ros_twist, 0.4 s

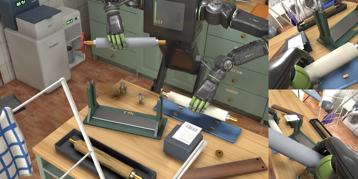R 386 -102 278, -11 22 -97, 89 45 0, 30, tips 15 25 124, 21 70 125, 4 68 125, -12 67 121, -27 72 109. L 426 269 81, -2 -25 -97, -99 13 -2, 36, tips 17 -22 124, 21 -73 125, 4 -72 125, -12 -71 122, -28 -72 109. Base. Camera 1578 539 1011, -72 -36 -59, -44 90 0

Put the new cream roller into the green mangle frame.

right_twist: {linear: {x: 0.000, y: 0.000, z: 0.000}, angular: {x: 0.00, y: 0.00, z: 0.00}}
right_gripper: {position: 0.015}
right_thumb: {thumb_x: 0.000, thumb_y: 0.000, thumb_z: 0.000}
right_index: {index_x: 0.000, index_y: 0.000, index_z: 0.000}
right_middle: {middle_x: 0.000, middle_y: 0.000, middle_z: 0.000}
right_ring: {ring_x: 0.000, ring_y: 0.000, ring_z: 0.000}
right_little: {little_x: 0.000, little_y: 0.000, little_z: 0.000}
left_twist: {linear: {x: 0.013, y: -0.022, z: 0.227}, angular: {x: 0.00, y: 0.01, z: 0.15}}
left_gripper: {position: 0.021}
left_thumb: {thumb_x: 0.000, thumb_y: 0.003, thumb_z: 0.003}
left_index: {index_x: -0.001, index_y: -0.003, index_z: 0.001}
left_middle: {middle_x: -0.001, middle_y: -0.002, middle_z: 0.000}
left_ring: {ring_x: 0.000, ring_y: 0.000, ring_z: 0.000}
left_little: {little_x: 0.000, little_y: 0.000, little_z: 0.000}
cmd_vel: {linear: {x: 0.000, y: 0.000}, angular: {z: 0.000}}
